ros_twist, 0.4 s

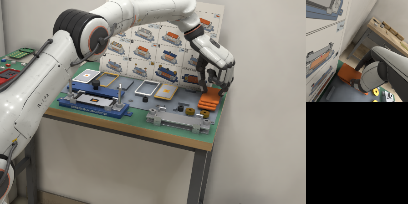R 769 -329 44, 5 1 -100, 6 -100 0, 16, tips 21 43 177, 22 99 178, 9 62 105, -14 57 94, -31 56 85. Base. Camera -388 -464 523, 87 25 -43, 32 -94 9

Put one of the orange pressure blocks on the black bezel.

twist: {linear: {x: 0.000, y: 0.000, z: 0.000}, angular: {x: 0.00, y: 0.00, z: 0.00}}
gripper: {position: 0.000}
thumb: {thumb_x: 0.005, thumb_y: 0.034, thumb_z: -0.012}
index: {index_x: 0.005, index_y: -0.045, index_z: -0.010}
middle: {middle_x: 0.000, middle_y: 0.000, middle_z: -0.017}
ring: {ring_x: 0.000, ring_y: -0.001, ring_z: -0.013}
little: {little_x: 0.003, little_y: 0.002, little_z: -0.014}
cmd_vel: {linear: {x: 0.000, y: 0.000}, angular: {z: 0.000}}
